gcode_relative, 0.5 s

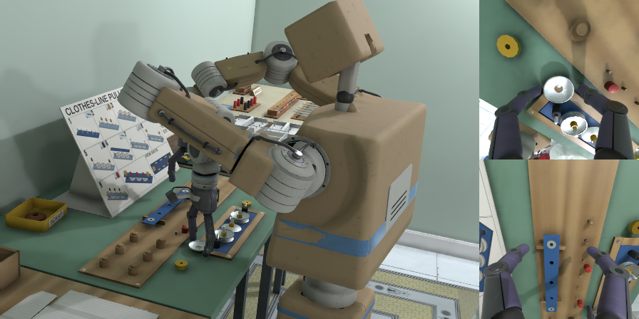R 468 -107 56, 0 0 -100, -98 -19 0, 96, tips 0 -58 146, 0 55 147. L 287 127 18, 0 0 -100, 82 -57 0, 60, tips 0 39 146, 0 -38 146. Base. Camera -325 1147 635, 44 -84 -32, -87 -49 9

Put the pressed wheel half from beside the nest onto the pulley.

T1 G91 G1 X11.0 Y1.7 Z-1.5 A0.0 B0.0 C0.0 S64.2
T1 M100 (thumb) 0.0 11.9 0.2
T1 M100 (index) 0.0 -15.5 0.0
T2 G91 G1 X0.0 Y0.0 Z0.0 A0.0 B0.0 C0.0 S59.4
